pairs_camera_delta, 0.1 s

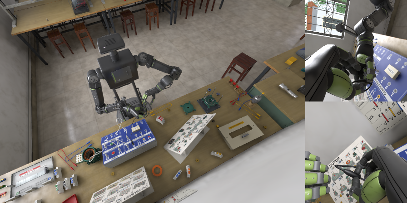R -40 79 1077, 98 -11 15, 18 78 -60, 0, tips 17 36 106, 20 56 108, 6 45 63, -10 43 56, -22 42 51. L -34 11 1062, -17 92 35, 98 13 13, 26, tips 15 -26 125, 21 -67 125, 4 -67 126, -12 -68 122, -27 -69 109. Base. Camera 2018, -4 -51 -86

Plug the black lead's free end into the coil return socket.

R: position x=+0 y=+0 z=+0 rotation rx=-0.1 ry=-0.1 rz=+0.0 thumb thumb_x=+2 thumb_y=+11 thumb_z=-6 index index_x=+1 index_y=-10 index_z=-6 middle middle_x=+0 middle_y=+0 middle_z=+0 ring ring_x=+0 ring_y=+0 ring_z=+0 little little_x=+1 little_y=+0 little_z=+0 | L: position x=-2 y=+8 z=+2 rotation rx=-3.7 ry=+0.6 rz=-1.4 grip=+1 thumb thumb_x=+0 thumb_y=+1 thumb_z=+0 index index_x=+0 index_y=+0 index_z=+0 middle middle_x=+0 middle_y=-1 middle_z=+0 ring ring_x=+0 ring_y=+0 ring_z=+0 little little_x=+0 little_y=+0 little_z=+1 | base forward=+0 left=+0 turn_left=+0.0
